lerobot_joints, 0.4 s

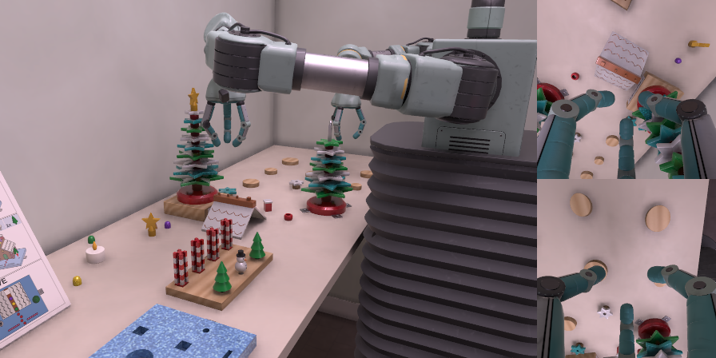R joints 103 71 -103 117 -120 106 51, 406 -379 150, 0 0 -100, -77 64 0, 56, tips 0 -36 146, 31 18 146, -31 18 147. L joints 97 28 -85 87 -127 122 76, 545 138 220, 0 0 -100, 53 85 0, 34, tips 0 25 147, 21 -12 147, -22 -13 146. Torso joints 330. Base. Camera 5 1040 455, 41 -86 -30, -90 -43 1
{"right_j1.pos": 103.0, "right_j2.pos": 71.2, "right_j3.pos": -103.2, "right_j4.pos": 116.9, "right_j5.pos": -120.3, "right_j6.pos": 105.6, "right_j7.pos": 51.5, "right_grip.pos": 40, "right_thumb_x.pos": 0.0, "right_thumb_y.pos": -36.4, "right_thumb_z.pos": 146.4, "right_index_x.pos": 30.8, "right_index_y.pos": 18.4, "right_index_z.pos": 146.1, "right_middle_x.pos": -31.0, "right_middle_y.pos": 18.4, "right_middle_z.pos": 146.7, "left_j1.pos": 96.6, "left_j2.pos": 27.8, "left_j3.pos": -85.0, "left_j4.pos": 86.8, "left_j5.pos": -126.8, "left_j6.pos": 121.7, "left_j7.pos": 75.6, "left_grip.pos": 24, "left_thumb_x.pos": 0.0, "left_thumb_y.pos": 24.7, "left_thumb_z.pos": 146.7, "left_index_x.pos": 21.4, "left_index_y.pos": -12.1, "left_index_z.pos": 146.7, "left_middle_x.pos": -21.8, "left_middle_y.pos": -12.6, "left_middle_z.pos": 146.4, "t1.pos": 329.7, "forward.pos": 0.0, "left.pos": 0.0, "turn_left.pos": 0.0}

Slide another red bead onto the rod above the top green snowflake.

{"right_j1.pos": 103.1, "right_j2.pos": 71.2, "right_j3.pos": -103.1, "right_j4.pos": 117.1, "right_j5.pos": -120.3, "right_j6.pos": 105.6, "right_j7.pos": 51.7, "right_grip.pos": 40, "right_thumb_x.pos": 0.0, "right_thumb_y.pos": -35.6, "right_thumb_z.pos": 146.4, "right_index_x.pos": 30.9, "right_index_y.pos": 18.5, "right_index_z.pos": 146.0, "right_middle_x.pos": -30.9, "right_middle_y.pos": 18.4, "right_middle_z.pos": 146.6, "left_j1.pos": 96.6, "left_j2.pos": 28.0, "left_j3.pos": -84.9, "left_j4.pos": 87.1, "left_j5.pos": -126.8, "left_j6.pos": 121.7, "left_j7.pos": 75.7, "left_grip.pos": 24, "left_thumb_x.pos": 0.0, "left_thumb_y.pos": 24.7, "left_thumb_z.pos": 146.7, "left_index_x.pos": 21.1, "left_index_y.pos": -12.0, "left_index_z.pos": 146.7, "left_middle_x.pos": -22.1, "left_middle_y.pos": -12.9, "left_middle_z.pos": 146.9, "t1.pos": 329.7, "forward.pos": -2.2, "left.pos": 0.1, "turn_left.pos": 1.1}
